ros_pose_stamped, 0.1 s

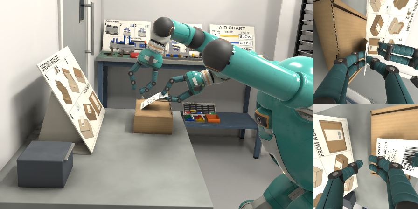R 621 -25 144, 34 -1 -94, -94 1 -34, 13, tips 0 -16 146, 12 15 147, -12 15 147. L 518 -36 120, 90 -2 -43, 43 0 90, 0, tips 0 7 145, 12 -6 146, -12 -5 146. Base. Camera 621 1230 451, -5 -96 -28, -100 4 5
right_pose: {position: {x: 0.6209, y: -0.0254, z: 0.1436}, orientation: {x: -0.693, y: 0.699, z: -0.125, w: 0.121}}
right_gripper: {position: 0.0131}
right_thumb: {thumb_x: 0.0000, thumb_y: -0.0156, thumb_z: 0.1456}
right_index: {index_x: 0.0115, index_y: 0.0145, index_z: 0.1467}
right_middle: {middle_x: -0.0115, middle_y: 0.0148, middle_z: 0.1465}
left_pose: {position: {x: 0.5182, y: -0.0358, z: 0.1204}, orientation: {x: 0.600, y: 0.594, z: 0.371, w: 0.387}}
left_gripper: {position: 0.0000}
left_thumb: {thumb_x: 0.0000, thumb_y: 0.0073, thumb_z: 0.1449}
left_index: {index_x: 0.0115, index_y: -0.0058, index_z: 0.1462}
left_middle: {middle_x: -0.0115, middle_y: -0.0055, middle_z: 0.1463}
base: {forward: 0.0000, left: 0.0000, turn_left: 0.000}

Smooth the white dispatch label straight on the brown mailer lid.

right_pose: {position: {x: 0.6211, y: -0.0250, z: 0.1440}, orientation: {x: -0.694, y: 0.699, z: -0.124, w: 0.121}}
right_gripper: {position: 0.0132}
right_thumb: {thumb_x: 0.0000, thumb_y: -0.0160, thumb_z: 0.1458}
right_index: {index_x: 0.0115, index_y: 0.0143, index_z: 0.1471}
right_middle: {middle_x: -0.0115, middle_y: 0.0149, middle_z: 0.1463}
left_pose: {position: {x: 0.5173, y: -0.0385, z: 0.1094}, orientation: {x: 0.600, y: 0.594, z: 0.370, w: 0.388}}
left_thumb: {thumb_x: 0.0000, thumb_y: -0.0015, thumb_z: 0.1408}
left_index: {index_x: 0.0115, index_y: 0.0012, index_z: 0.1432}
left_middle: {middle_x: -0.0115, middle_y: 0.0022, middle_z: 0.1432}
base: {forward: 0.0001, left: -0.0001, turn_left: 0.000}
